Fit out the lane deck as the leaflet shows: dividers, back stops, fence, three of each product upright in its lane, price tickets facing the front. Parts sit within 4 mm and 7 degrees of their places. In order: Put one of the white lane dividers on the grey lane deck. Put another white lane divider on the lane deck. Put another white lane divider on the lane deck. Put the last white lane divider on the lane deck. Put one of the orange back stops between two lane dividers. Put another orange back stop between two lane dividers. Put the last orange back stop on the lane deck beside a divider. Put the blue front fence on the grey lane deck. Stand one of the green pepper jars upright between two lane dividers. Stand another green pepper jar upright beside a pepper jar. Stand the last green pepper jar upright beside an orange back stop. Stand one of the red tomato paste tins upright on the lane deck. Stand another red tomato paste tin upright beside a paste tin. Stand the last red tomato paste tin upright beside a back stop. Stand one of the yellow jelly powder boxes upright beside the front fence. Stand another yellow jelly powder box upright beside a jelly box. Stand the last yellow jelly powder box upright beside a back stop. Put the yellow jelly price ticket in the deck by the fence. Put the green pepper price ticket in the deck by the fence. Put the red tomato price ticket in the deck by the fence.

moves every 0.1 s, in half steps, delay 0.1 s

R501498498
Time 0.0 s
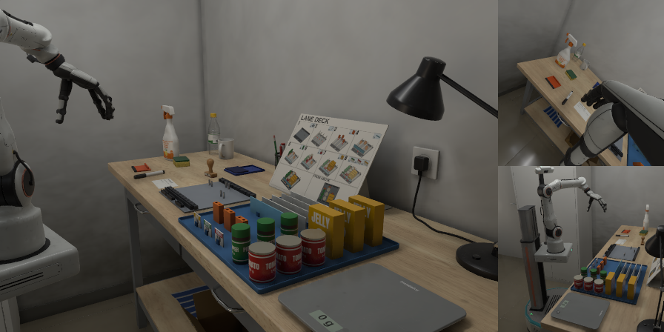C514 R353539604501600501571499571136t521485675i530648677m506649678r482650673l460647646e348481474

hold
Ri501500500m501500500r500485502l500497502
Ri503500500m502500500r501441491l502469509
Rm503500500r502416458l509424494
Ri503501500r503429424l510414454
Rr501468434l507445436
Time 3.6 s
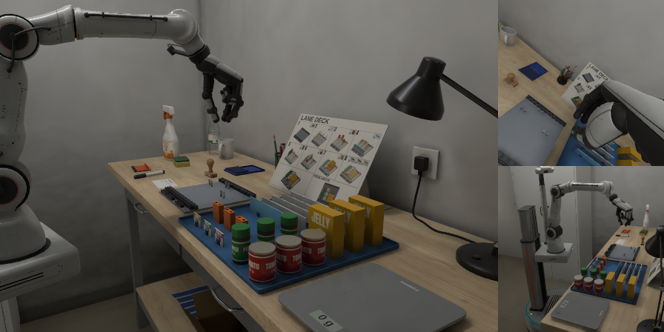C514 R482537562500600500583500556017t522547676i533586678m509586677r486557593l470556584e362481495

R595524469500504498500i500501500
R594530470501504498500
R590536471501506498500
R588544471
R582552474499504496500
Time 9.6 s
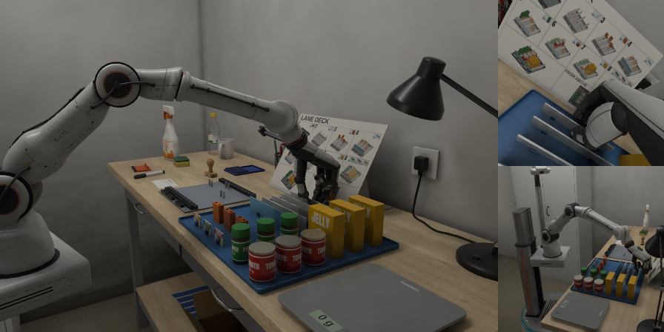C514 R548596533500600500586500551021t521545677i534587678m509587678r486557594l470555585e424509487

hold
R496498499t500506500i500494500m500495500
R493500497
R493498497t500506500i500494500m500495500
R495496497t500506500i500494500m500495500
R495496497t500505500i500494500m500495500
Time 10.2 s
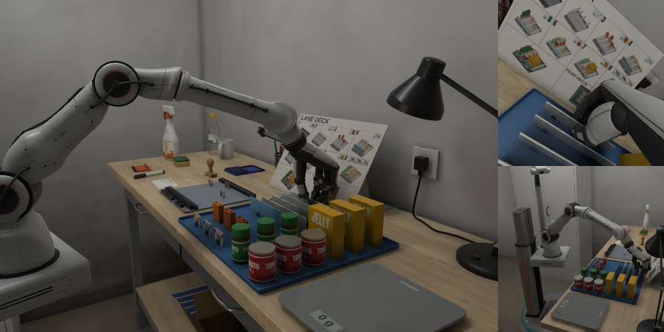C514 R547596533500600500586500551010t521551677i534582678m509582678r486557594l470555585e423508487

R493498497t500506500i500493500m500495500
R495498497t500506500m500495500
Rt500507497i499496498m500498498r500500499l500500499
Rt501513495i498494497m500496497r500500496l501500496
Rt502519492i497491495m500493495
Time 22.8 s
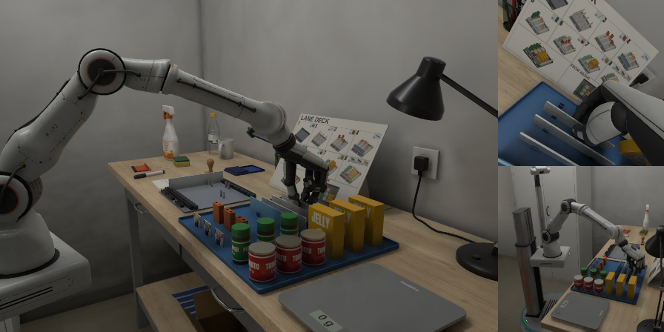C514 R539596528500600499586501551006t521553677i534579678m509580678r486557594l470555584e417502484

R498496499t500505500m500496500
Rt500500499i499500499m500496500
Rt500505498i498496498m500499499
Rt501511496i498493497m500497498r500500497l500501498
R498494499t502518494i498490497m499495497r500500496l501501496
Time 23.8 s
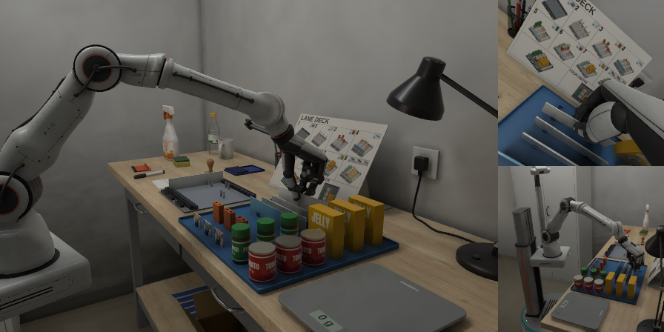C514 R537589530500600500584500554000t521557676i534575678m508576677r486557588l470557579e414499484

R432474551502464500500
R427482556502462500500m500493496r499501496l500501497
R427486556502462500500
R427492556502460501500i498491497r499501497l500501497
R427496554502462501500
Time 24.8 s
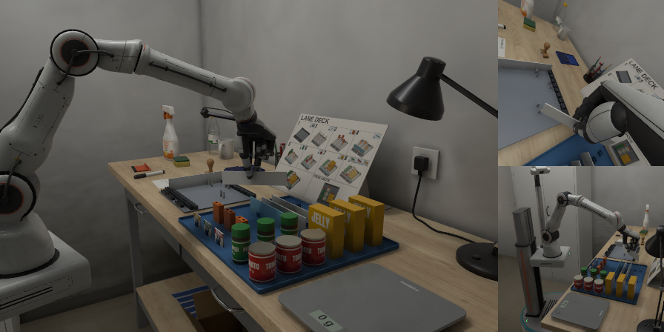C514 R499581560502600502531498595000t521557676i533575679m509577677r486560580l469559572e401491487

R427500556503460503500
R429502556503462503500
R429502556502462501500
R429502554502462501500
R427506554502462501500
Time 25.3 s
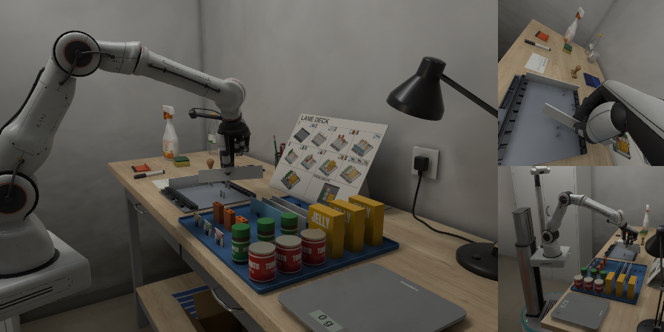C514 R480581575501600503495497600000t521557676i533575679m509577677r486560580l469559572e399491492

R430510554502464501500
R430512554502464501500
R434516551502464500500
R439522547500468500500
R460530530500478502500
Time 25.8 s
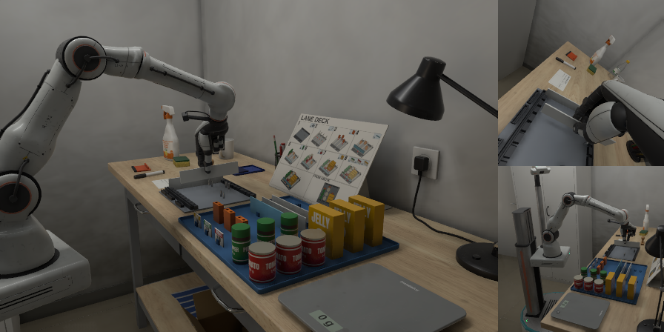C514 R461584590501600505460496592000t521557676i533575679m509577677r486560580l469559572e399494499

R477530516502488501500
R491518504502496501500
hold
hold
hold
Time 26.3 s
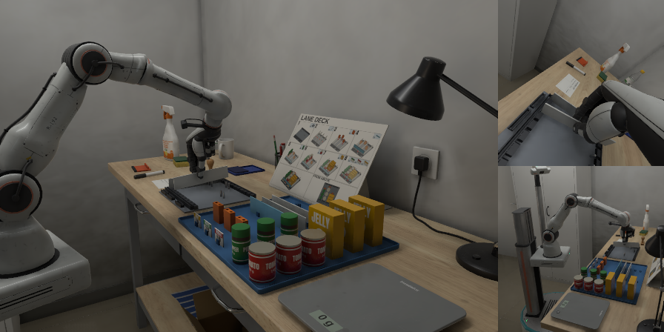C514 R455590596500600505450496587000t521557676i533575679m509577677r486560580l469559572e400496503

hold
hold
R499498496
R501498496
hold
hold
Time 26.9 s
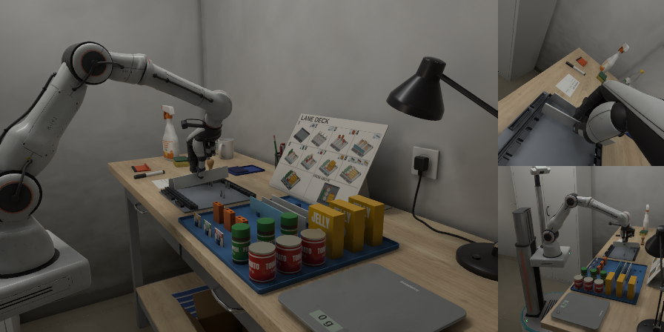C514 R455590595500600505450495587000t521557676i533575679m509577677r486560580l469559572e400496503

hold
R500500498499504502500
R500502498497510507500
R500504500497510507500
R500508498499506504500
R498510499
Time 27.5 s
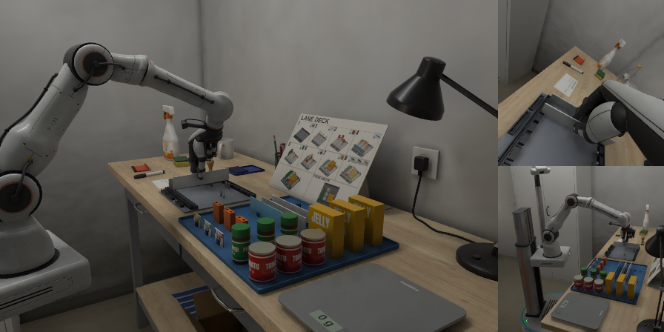C514 R455591595496600504456495589000t521557676i533575679m509577677r486560580l469559572e401497503

R500508498
R500506498
R500508498
R500510498
R498508499
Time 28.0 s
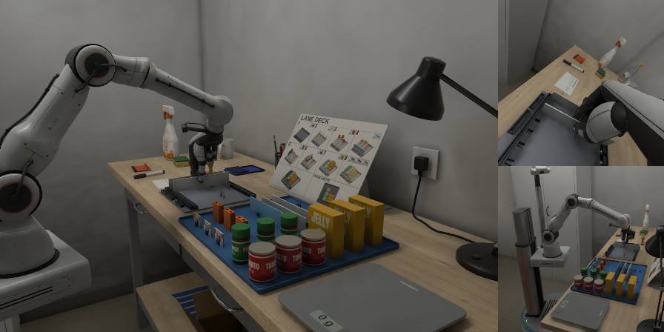C514 R455594595496600504456495590000t521557676i533575679m509577677r486560580l469559572e402498504

R498508499
R500506498
R500504498
hold
hold
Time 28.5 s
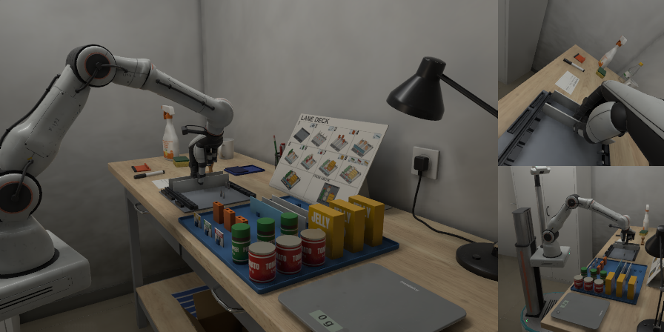C514 R455596595496600504456495590000t521557676i533575678m509577677r486560580l469559572e402498504

Rt501508497i499496498m499496498
R499502496t500501500i500499500m500499500
Rt500499500i500501500m500501500
R500500498t500499500i500502500m500502500
Rt500499500i500503500m500503500
Rt500498500i500503500m500503500
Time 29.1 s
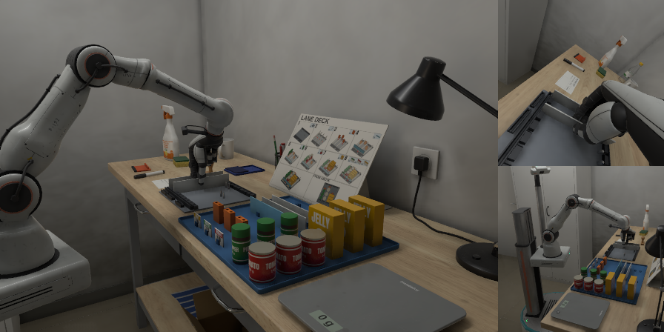C514 R455596595496600504456495590002t521554677i534576679m509578677r486560580l469559572e402498504

R497496497t500491500i500510500m500508500r500500504l500498504
R499490496t501492500r500498505
R500474498m500505501r500496506l501498508
R501458498r500498507l501498506
R511444487500506500500r500499506l500500504
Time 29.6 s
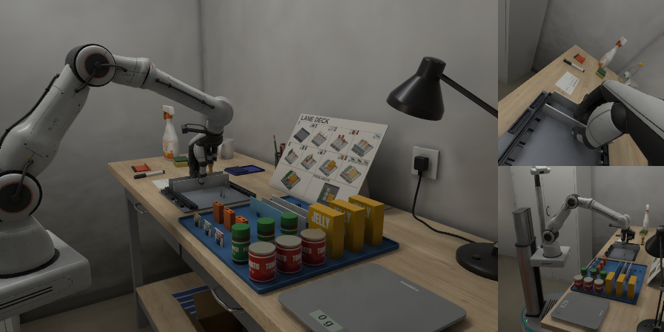C514 R455594595496600504456495590019t521546677i534587678m509587677r486558585l469557577e402497504

R527440473498516500500r500501505l500500502
R545456456498526500500r500500503l501500502
R558476443498534500500r500500503l501499503
R565490437498536500500
R565496437498536499500
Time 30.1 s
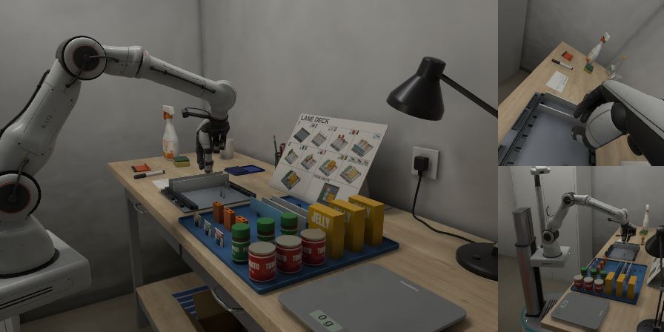C514 R464582587496600503473496596020t522546677i534587679m509587678r486557593l470556583e399493497

R563498438498536499500
R561498438498536499500
R565498437498536499500
R565498437497536497500
R564500440497536497500
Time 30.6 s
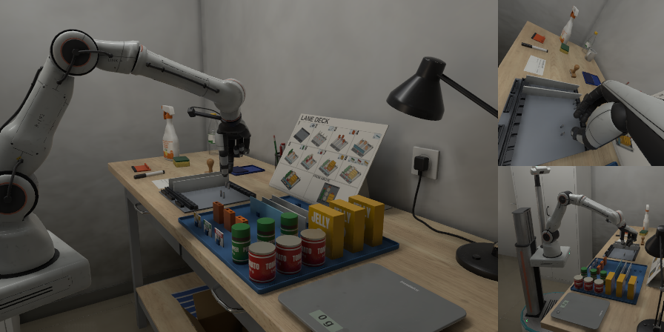C514 R483581570497600503508497600020t522546677i534587679m509587678r486557594l470555584e399491489

R562498440498536499500
R564498440498536499500
R564498440497536497500
R564500440497536497500
R563500438495538497500
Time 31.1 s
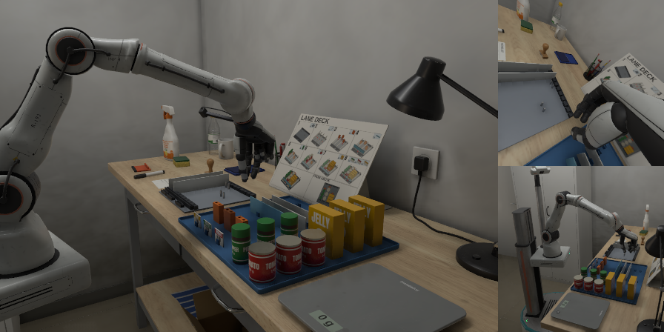C514 R501581553498600503542498591020t522546677i534587679m509587678r486557594l470555584e400490485

R563502438495538497500
R562504440497536497500
R564508440497536497500
R564510442495536497500
R559514445495534497500
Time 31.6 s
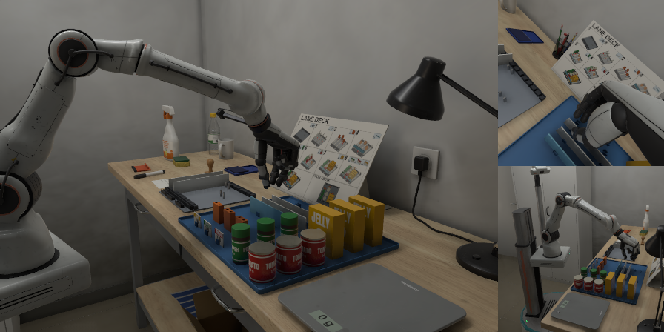C514 R519583536499600502571500570020t522546677i534587679m509587678r486557594l470555584e404492482

R553520448497530497500
R537522465498522499500
R522526478498514499500
R510516489497506497500
hold
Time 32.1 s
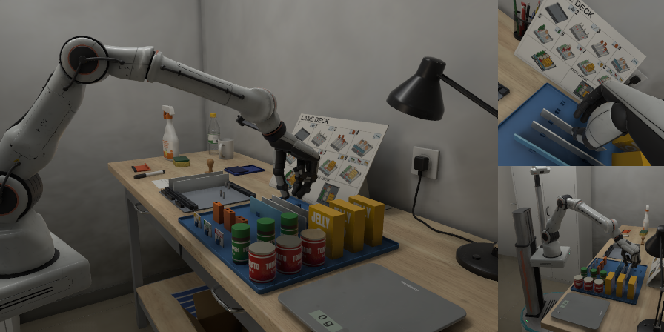C514 R532588524499600500586501551020t522546677i534587679m509587678r486557594l470555584e410495481

hold
hold
hold
hold
R496498501
hold
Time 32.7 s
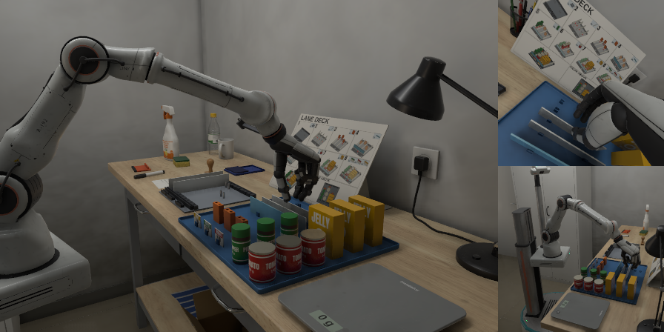C514 R532589524500600499586500550020t522546677i534587679m509587678r486557594l470555584e410495481

R496498501
hold
hold
hold
R498504500
R500510502
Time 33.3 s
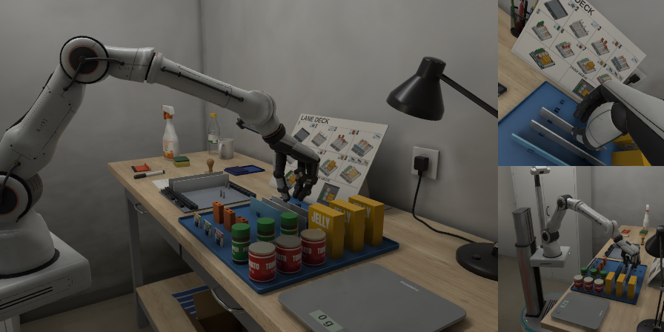C514 R532589524500600499586500550020t522546677i534587679m509587678r486557594l470555584e409495481

R499516502
R498516500
R498516499
R498516499
R498514499
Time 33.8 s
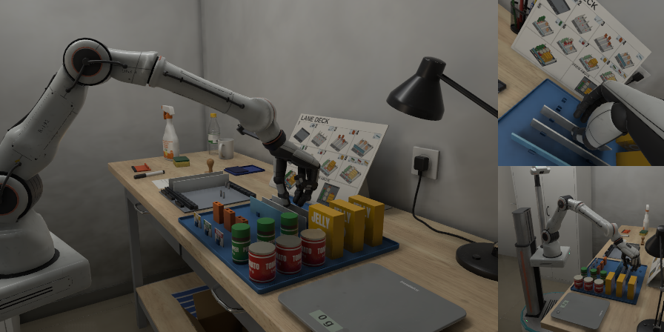C514 R532594525500600499586500550020t522546677i534587679m509587678r486557594l470555584e411496482

R498510499
R498504499
hold
hold
R496500499t500503500i500496500m500497500
R495500497t500505500i500493500m500495500
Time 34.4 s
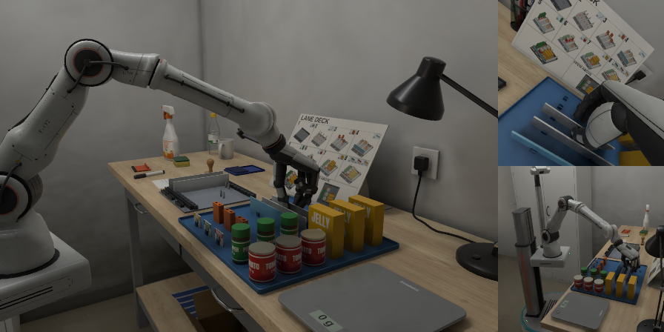C514 R532596524500600499586500550020t522546677i534587679m509587678r486557594l470555584e411497482

R495498497m500494500
R493498497t500504500i500493499m500494500
R493498497t500504500i500493499m500494500
R493498497t500504500i500494500m500494500
Rt499504500i500496500m500494500
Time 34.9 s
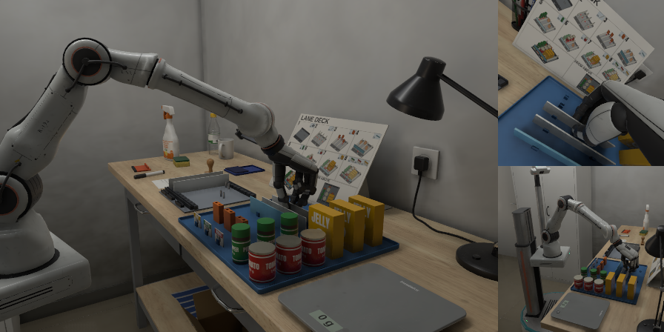C514 R531596524500600500586500550003t522553677i534576678m509578678r486557594l470555584e411496482

R498496499t500501500i500499500m500499500
Rt500507497i499497498m500498498r500500498l500500499
Rt501514495i498494497m499495496r500500496l501501496
Rt502517494i498492497m499493496r500500496
R498492499i498492497r500500496l501501496
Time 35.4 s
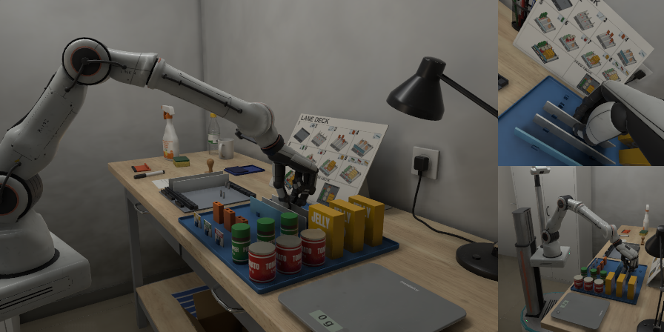C514 R531596524500600499586500550000t521555676i534575678m509575677r486557591l470556582e410496482

R498478500i498491497m500493497r500500496l501501497
R494458501500498500500r500500496l501501497
R480446513500488500500r500501496l500501497
R465442527500478500500r500501496l500501497
R453454538502470500500
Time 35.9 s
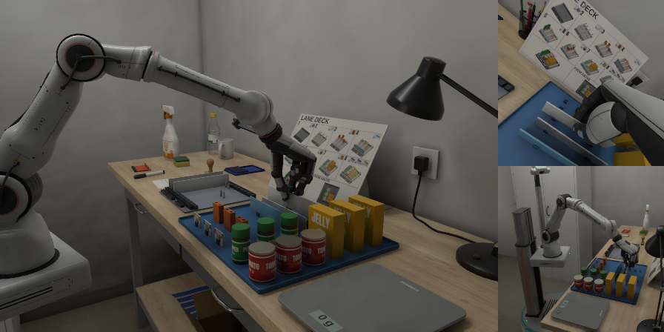C514 R528587526500600499583500555000t522555676i534574678m509575678r486558585l470558577e408494481

R447470544502466500500r499501496l500501497
R441482547502464501500
R441488547502462501500
R443492544502462501500r500502498l500501499
R443498544503462503500
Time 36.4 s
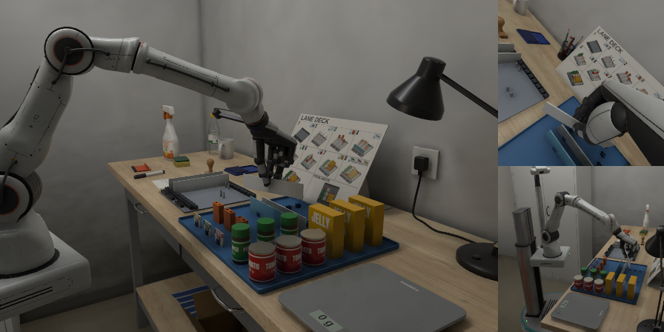C514 R514581538501600500561499579000t522555676i534574678m509575678r486558581l469559573e401490481

R441498547503464503500
R441498547502464501500
R443498544504464501500
R443500544504462501500
R441500547503462503500
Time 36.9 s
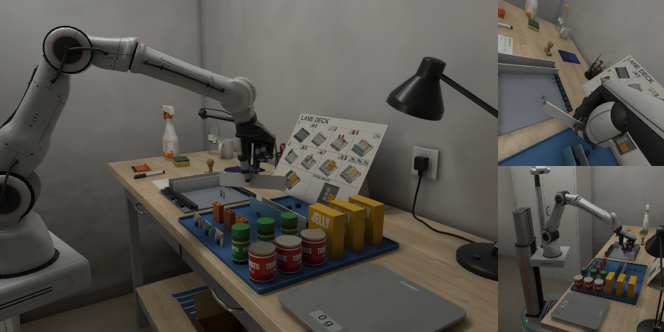C514 R499581550501600502530498595000t522555676i534574678m509575678r486560580l469560572e399490483

R441502547501462504500
R443502544502464501500
R443502544502464501500
R443504544502462501500
R443506546502462501500
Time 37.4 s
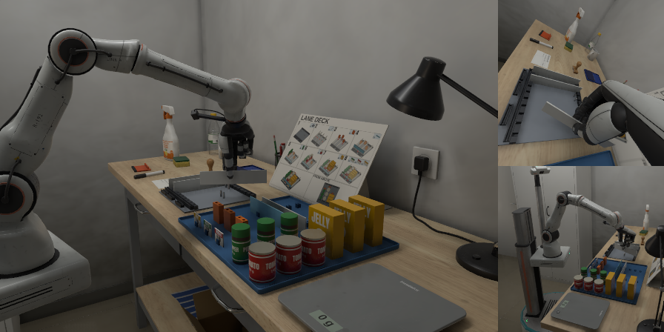C514 R483581563500600503495497600000t522555676i534574678m509575678r486560580l469560572e399490487

R443508544503464503500
R443510544503464503500
R445516544502464501500
R450524541500468502500
R463528527500478502500
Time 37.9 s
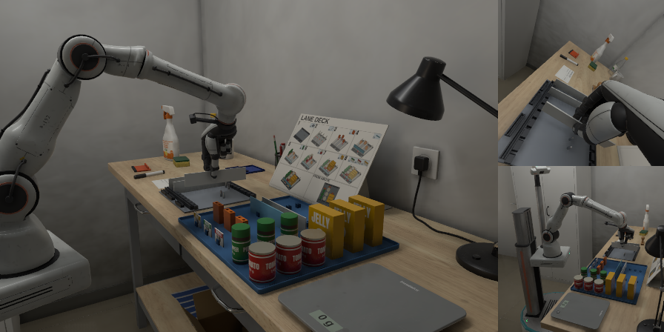C514 R468585576499600504461496592000t522555676i534574678m509575678r486560580l469560572e401493494

R479530515500488502500
R491518504502494501500
hold
R499498496
hold
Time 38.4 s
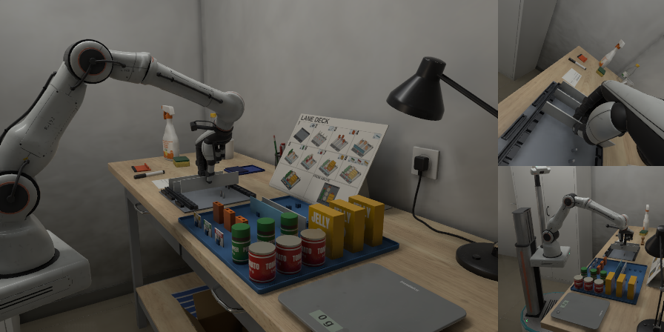C514 R464590579498600504453495588000t522555676i534574678m509575678r486560580l469560572e403496497

hold
hold
hold
R500498498
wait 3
R500502498
R500504498500498500500
R500508498
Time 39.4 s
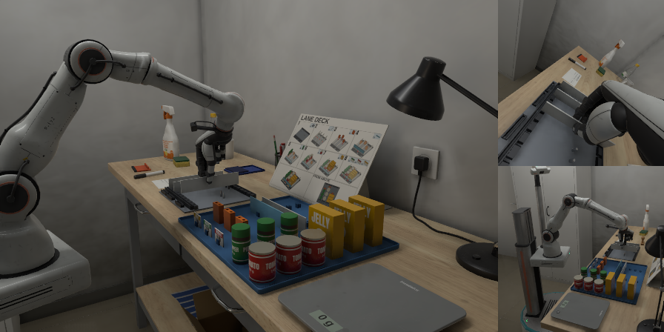C514 R465591579497600504453495588000t522555676i534574678m509575678r486560580l469560572e403496497

R500508498
R498510499
R498510499
R500510498
R500508498
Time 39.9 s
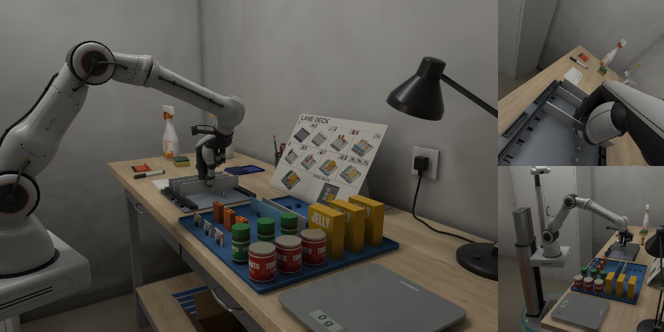C514 R464594579497600504452495588000t522555676i534574678m509575678r486560580l469560572e404496498

R500508498
R500508498
R500508498
R498504499
hold
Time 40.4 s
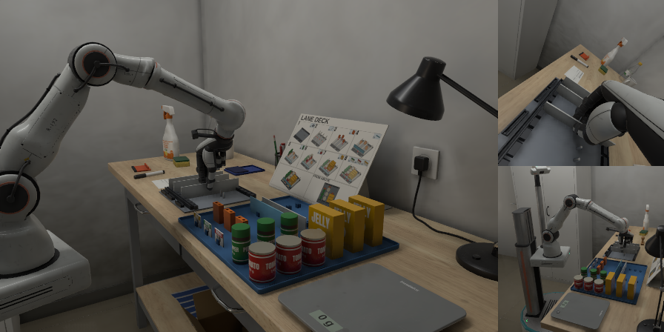C514 R465596579497600504452495588000t522555676i534574678m509575678r486560580l469560572e405497498

hold
Rt502508498i499496498m499496498
Rt501500500i500499500m500499500
R500498498t500499500i500501500m500501500
Rt500499500i500502500m500502500
Rt500498500i500503500m500503500
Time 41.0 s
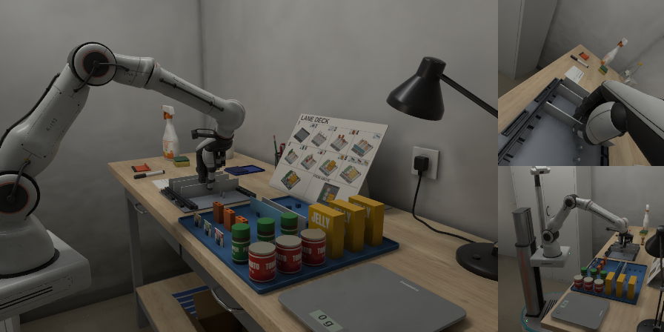C514 R465596579497600504452495588001t522553676i534575678m509576678r486560580l469560572e405497498

R500496498t500498500i500503500m500503500
R498494499t500491500i500510500m500510500r500500504l501497503
R498490499t500493500r500498505l500498504
R498476499t500496500r500496507l501497508
R501460496502502500500r500498508l500499505
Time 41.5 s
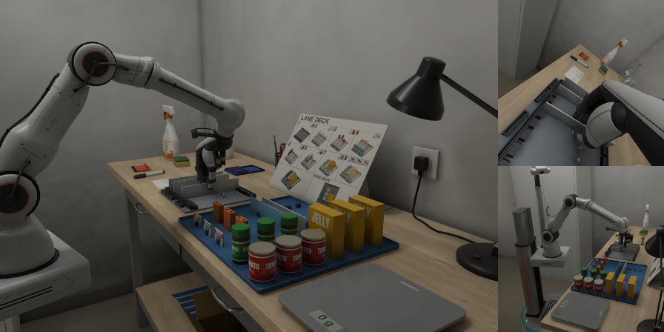C514 R464595579497600504452495588017t521546676i534584678m509585678r486559583l469558575e405497498

R513452487500510500500i500501500
R527450473500520500500r500501505l501500502
R538464460500528500500r500500503l501500502
R544482452498532500500r500500503l501500502
R548492450498536500500l500500502
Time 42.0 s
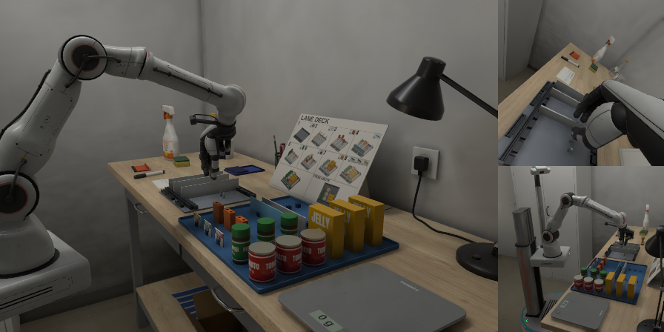C514 R470584574498600505465495593020t522546676i534587678m509587678r486557592l470556581e401493493

R548494450498536499500l500500502
R548494450498536499500l500499502
R546498452498536499500
R548498450498538499500
R548498450498536499500
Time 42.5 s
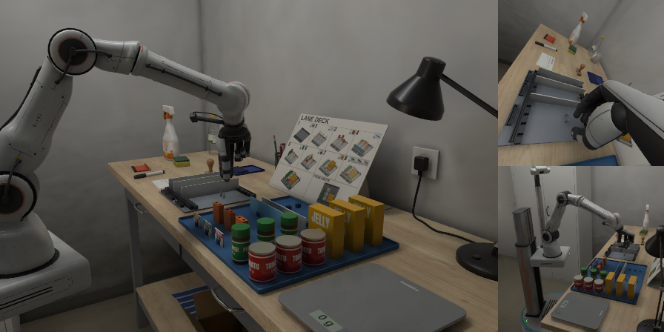C514 R483583561499600504499496600020t522546676i534587678m509587678r486557594l469555584e399490487

R548496450498536499500
R546498450498536499500
R546500450498536499500
R548500452498536499500
R548500452497536497500
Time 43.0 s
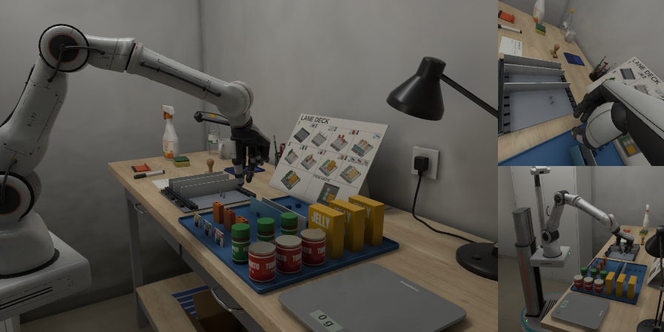C514 R497583547499600503533498594020t522546676i534587678m509587678r486557594l469555585e398489482

R548500452497536497500
R546500452498536499500
R546502452496536499500
R548504450496536499500
R548506450497536497500
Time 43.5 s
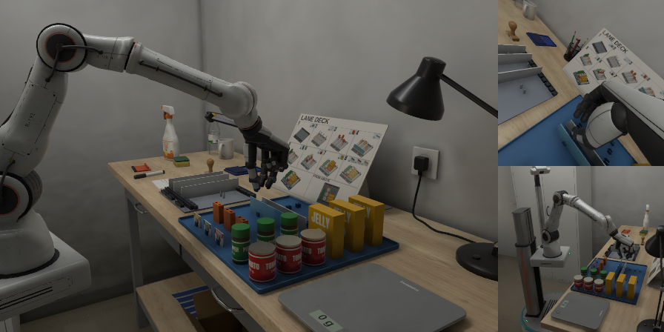C514 R511584533499600502564499577020t521546676i534587678m509587678r486557594l469555585e398489480

R546508452497534497500
R543514455496534499500
R533520465496526499500
R522522478498516499500
R510514489498508499500
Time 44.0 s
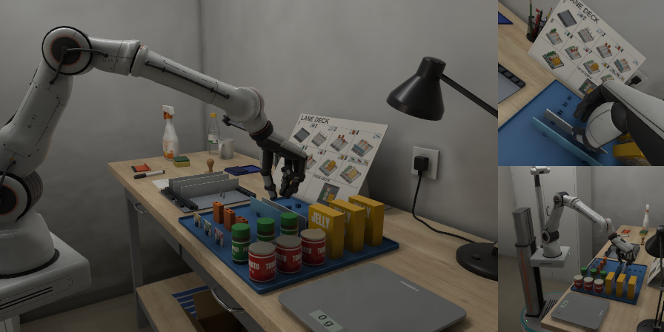C514 R523587521499600500584501554020t521546676i534587678m509587678r486557594l469555585e402491479

hold
hold
R496498499500500498500
R498498499
R498498500
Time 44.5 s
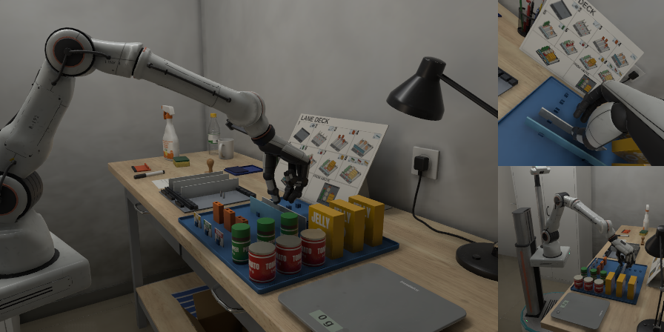C514 R524589520500600499586500550020t521546676i534587678m509587678r486557594l469555585e403491479

R498504500
R496510501
R496514499
R496516499
R498518500
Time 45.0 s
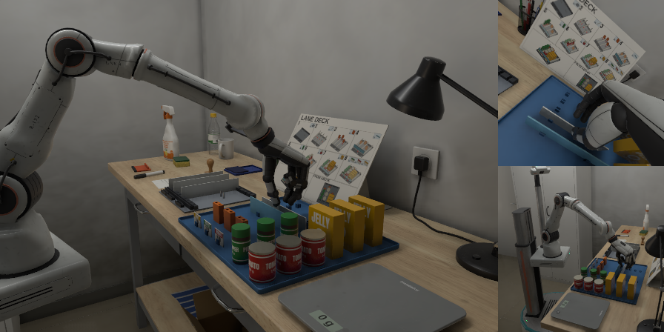C514 R524591520500600499586500550020t521546676i534587678m509587678r486557594l469555585e403491479

R498516500
R498512499
R498510499
hold
hold
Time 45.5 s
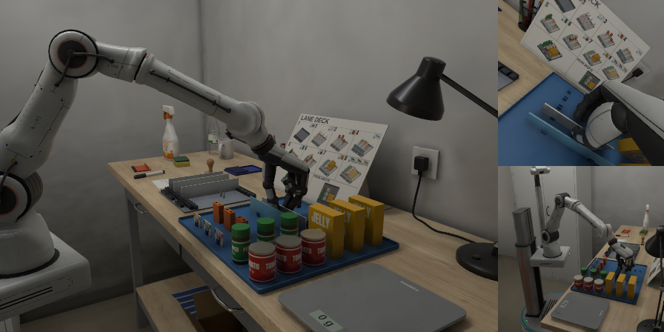C514 R524596520500600499586500550020t521546676i534587678m509587678r486557594l469555585e405492479

hold
hold
R496500499t500502500i500497500m500497500
R493500497t500504500i500495500m500495500
Rt500504500i500495500m500495500
R495498497t500504500i500495500m500495500
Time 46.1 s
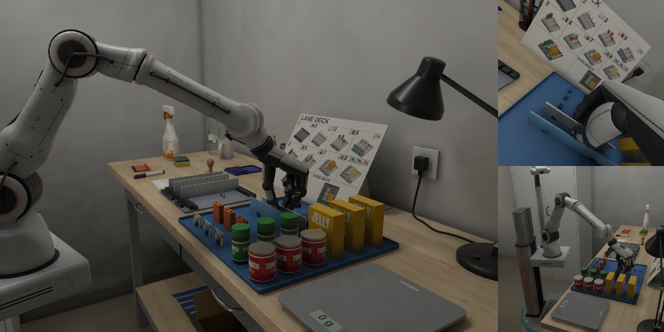C514 R524596520500600499586500550014t522549676i534584678m509584678r486557594l469555585e405492479

R495498495t500504500i500495500m500495500
R493496496i500495500m500495500
Rt500504500i500494500m500495500
Rt500504500i500495500m500495500
Rt500501500
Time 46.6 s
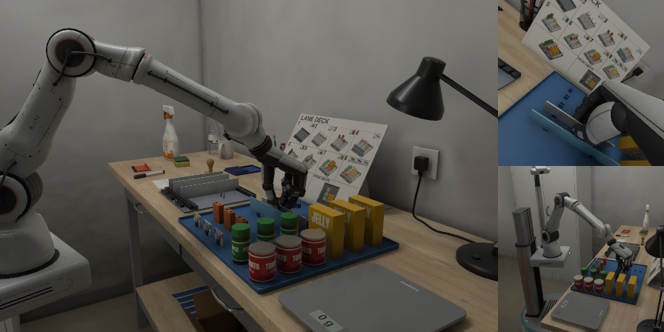C514 R523596519500600499586500550002t522554677i534576679m509576678r486557594l469555585e404491479

Rt500505498i499497498m500498498r500500499l501500499
Rt501513495i498495497m499496496r500500496l501501496
R498494500t502518494i498493497m499494496
R498478500i498492497m499493497r500500496l501501496
R496458501500498498500t502515495r500500496l501501497
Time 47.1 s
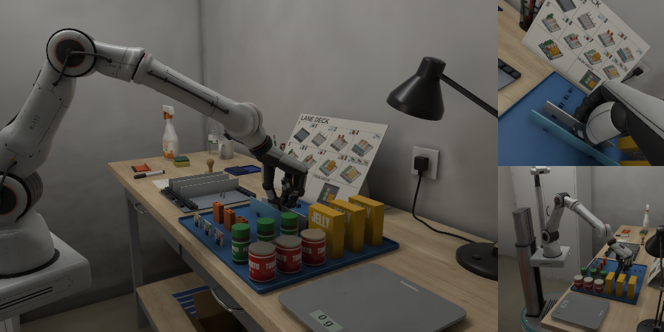C514 R523596519500600499586500550000t522556676i534575678m509576677r486557590l470556581e404491479

R487442507500490498500r500500496l501501497
R476436518500478500500r500501496l500501497
R467450526502470501500r500501496l500501497
R462466530502466501500
R460480530502464501500r499501496l500501497
